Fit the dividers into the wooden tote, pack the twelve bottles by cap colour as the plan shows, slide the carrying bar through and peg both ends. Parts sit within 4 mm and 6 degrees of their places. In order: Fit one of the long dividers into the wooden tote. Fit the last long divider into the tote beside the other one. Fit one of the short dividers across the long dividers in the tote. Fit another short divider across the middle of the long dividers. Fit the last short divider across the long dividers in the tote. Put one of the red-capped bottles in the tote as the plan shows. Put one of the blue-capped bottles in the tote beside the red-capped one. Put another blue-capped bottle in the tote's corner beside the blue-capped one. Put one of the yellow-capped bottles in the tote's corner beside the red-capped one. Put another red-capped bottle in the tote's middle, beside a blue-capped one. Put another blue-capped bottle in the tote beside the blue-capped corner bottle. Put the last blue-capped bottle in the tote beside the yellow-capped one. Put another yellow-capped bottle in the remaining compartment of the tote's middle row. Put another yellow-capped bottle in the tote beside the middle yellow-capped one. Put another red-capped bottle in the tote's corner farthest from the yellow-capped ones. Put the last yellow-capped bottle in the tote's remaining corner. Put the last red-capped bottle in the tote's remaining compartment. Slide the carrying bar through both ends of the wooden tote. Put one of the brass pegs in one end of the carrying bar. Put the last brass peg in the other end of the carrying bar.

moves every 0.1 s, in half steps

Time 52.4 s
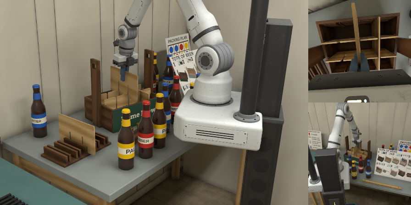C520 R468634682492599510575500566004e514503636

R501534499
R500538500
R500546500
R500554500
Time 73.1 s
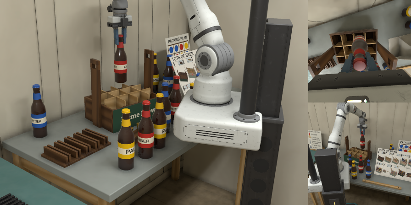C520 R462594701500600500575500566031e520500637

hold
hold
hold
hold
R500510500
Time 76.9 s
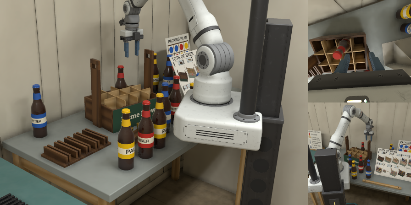C520 R477612719500600500575500567052e521507649

R579488590500500500503
R578492591
R578494591
R577496590
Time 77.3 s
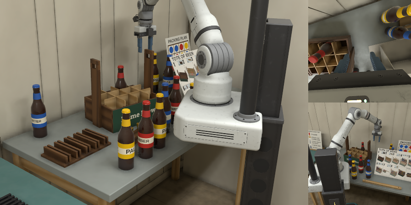C520 R492610735500600500575500567055e527512659

R577500590
R578502591
R578504591
R578506591
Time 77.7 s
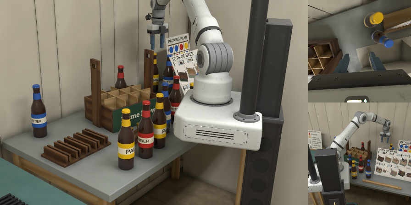C520 R507610753500600500575500567055e534520670

R575510586
R570516580
R556520565
R538526546
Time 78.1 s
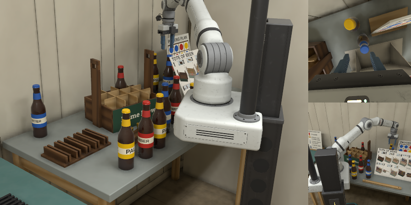C520 R523614771500600500575500567055e540534681

R521522525
hold
R501500501
hold
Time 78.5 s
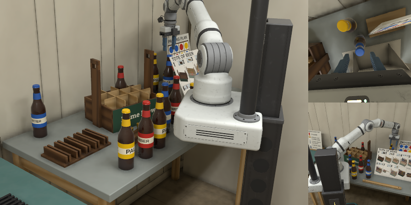C520 R524616773500600500575500567055e541538683

hold
R501522499
R503544497
R503562497
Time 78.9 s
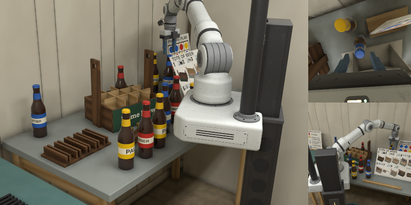C520 R525622772500600500575500567055e541539684

R501564499
R501560499
R500548500
R500528500
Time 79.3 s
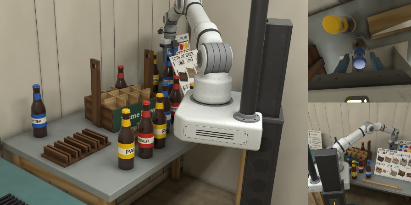C520 R525633772500600500575500567055e540543686

R500510500
hold
R501500499500500500460
R500500500500500500460
R500498500500500500460
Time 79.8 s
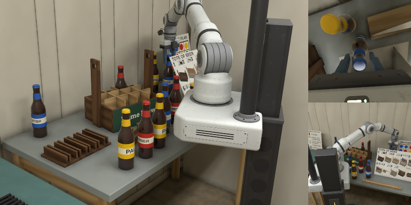C520 R525634772500600500575500567046e540544686

R500498500500500500460
R500500500500500500462
R500500500
hold
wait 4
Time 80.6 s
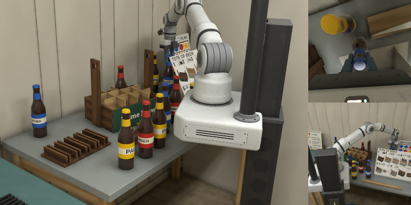C520 R525633772500600500575500567031e540544686

R500480500
R499456499
R495424494
R486402485
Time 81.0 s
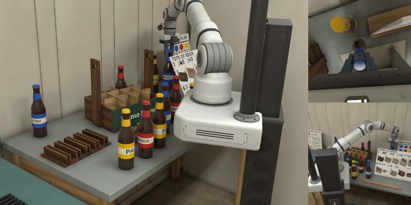C520 R524624771500600500575500567031e540540685

R475394474
R466396464
R458402452
R451408445
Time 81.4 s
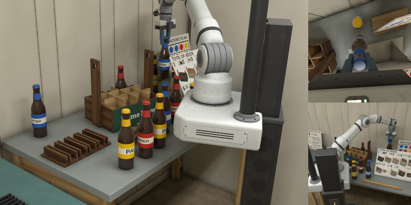C520 R517604763500600500575500566031e538527677

R445414439
R441420435
R438426432
R438430429
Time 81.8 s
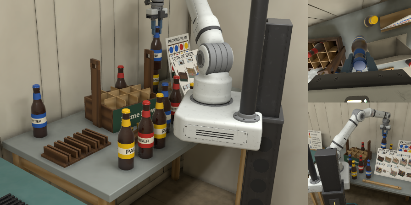C520 R504589750500600500575500566031e534515665

R437434427
R436438426
R431442424
R430444423
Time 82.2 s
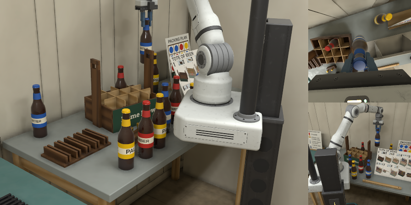C520 R491577735500600500575500566031e531506653

R429448422
R430452420
R429456419
R429458419
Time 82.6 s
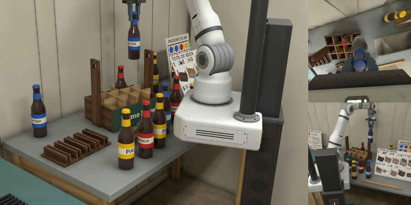C520 R476568718500600500575500566031e527500643

R426464419
R425472417
R425482414
R426492416
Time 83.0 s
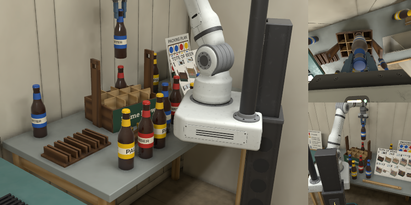C520 R460564701500600500575500566031e523497634

R432514422
R443538433
R460568455
R479588475
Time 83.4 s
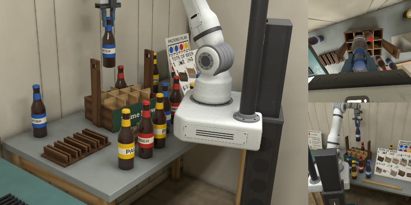C520 R450574690500600501575500567031e519497629

R495596491
R500590497
R501568499500500500500
R501546499
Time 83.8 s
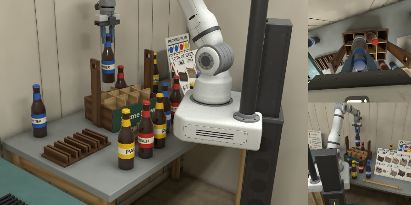C520 R449590689500600500575500566031e515500632

R503522500
hold
hold
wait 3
R501494499
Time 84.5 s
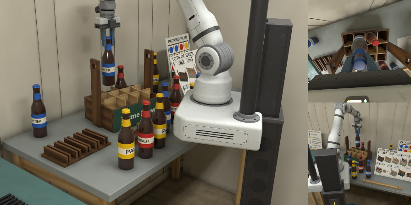C520 R449594689500600500575500566031e514500632

hold
hold
hold
R501510499
R501526499
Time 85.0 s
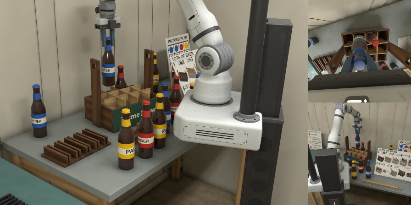C520 R449595689500600501575500566031e514500632

R501534499
R500532500
R501534499
R501538499
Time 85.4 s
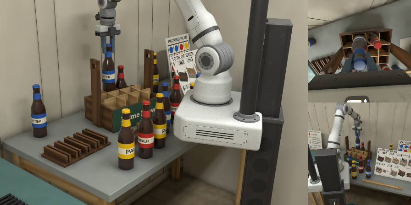C520 R449603689500600501575500566031e512502634

R501550499
R501564499
R501574499
R500576500
